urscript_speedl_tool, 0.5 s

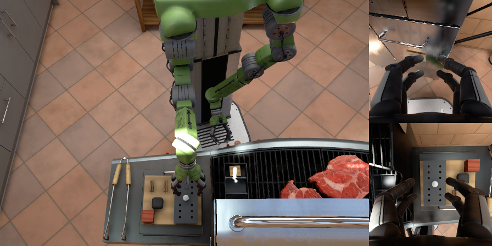R -38 1240 305, 0 93 -38, -100 0 0, 62, tips 19 -39 147, 18 39 146, -18 39 147, -18 -39 146. L 131 1650 667, 17 50 -85, -98 0 -19, 28, tips 18 22 147, 18 -22 147, -18 -22 147, -18 22 147. Base. Camera 2318, -4 90 43, 100 4 0

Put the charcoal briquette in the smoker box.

speedl(in_tool([-0.009, 0.192, 0.119, 0.00, 0.07, 0.01]), a=5) # right
rq_move(129) # right
set_thumb([0.000, 0.000, 0.000]) # right
set_index([0.000, 0.000, 0.000]) # right
set_middle([0.000, 0.000, 0.000]) # right
set_ring([0.000, 0.000, 0.000]) # right
speedl(in_tool([0.000, 0.000, 0.000, 0.00, 0.00, 0.00]), a=5) # left
rq_move(199) # left
set_thumb([0.000, 0.000, 0.000]) # left
set_index([0.000, 0.000, 0.000]) # left
set_middle([0.000, 0.000, 0.000]) # left
set_ring([0.000, 0.000, 0.000]) # left
set_base([0.000, 0.000, 0.000])
